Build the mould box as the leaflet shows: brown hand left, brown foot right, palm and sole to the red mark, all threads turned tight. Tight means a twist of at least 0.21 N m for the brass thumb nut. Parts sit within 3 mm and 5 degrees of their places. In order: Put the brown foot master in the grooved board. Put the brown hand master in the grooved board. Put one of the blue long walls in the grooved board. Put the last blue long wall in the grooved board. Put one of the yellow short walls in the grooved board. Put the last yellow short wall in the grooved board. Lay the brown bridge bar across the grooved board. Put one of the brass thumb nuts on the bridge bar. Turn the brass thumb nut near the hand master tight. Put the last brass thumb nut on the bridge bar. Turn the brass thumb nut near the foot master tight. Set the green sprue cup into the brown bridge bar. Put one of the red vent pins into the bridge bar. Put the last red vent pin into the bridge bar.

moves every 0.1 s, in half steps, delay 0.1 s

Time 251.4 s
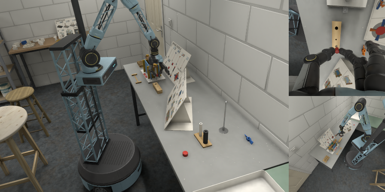C531 R502714694501600501597499525008t500483676i530595676m500515678r470595676e446545683

R483428606
R483432609
R483438612
R482444613
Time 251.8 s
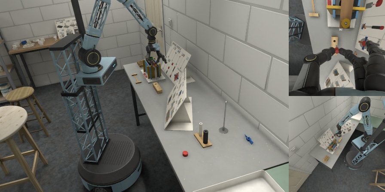C531 R499698717501600500597499525008t500483676i530595676m500515678r470595676e431539689

R482448616
R482454619
R483462620
R483476620
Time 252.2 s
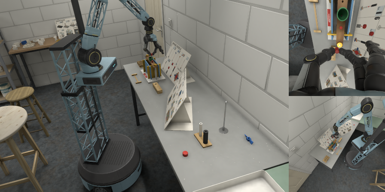C531 R495687742501600500597499525008t500483676i530595676m500515678r470595676e424538696

R482490616
R484506595
R489516569
R494520542
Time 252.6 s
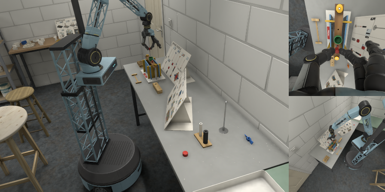C531 R491684767501600499597500525008t500483676i530595676m500515678r470595676e424543706

R495526527e504518527
R496544524
R496562524
R498562516
